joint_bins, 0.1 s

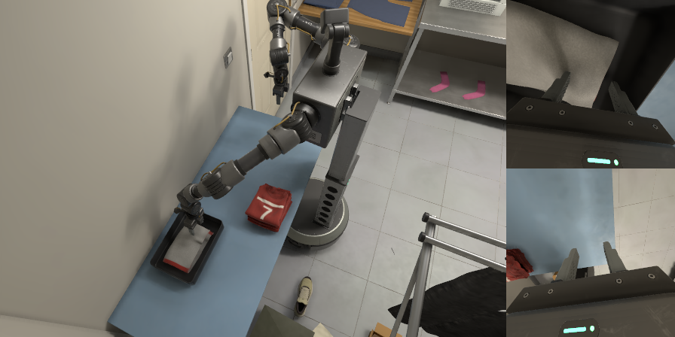R joints 101 9 -110 138 -70 -6 28, 328 -109 295, 0 0 -100, 14 -99 0, 46. L joints 63 60 -115 57 -43 3 -79, 409 671 45, -2 16 -99, 9 -98 -16, 72. Torso joints 937. Base. Camera -219 981 1573, 30 -42 -85, -87 -50 -6

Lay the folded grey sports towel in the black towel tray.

128 128 128 128 128 128 128 107 128 129 129 130 129 128 128 168 128 128 128 128
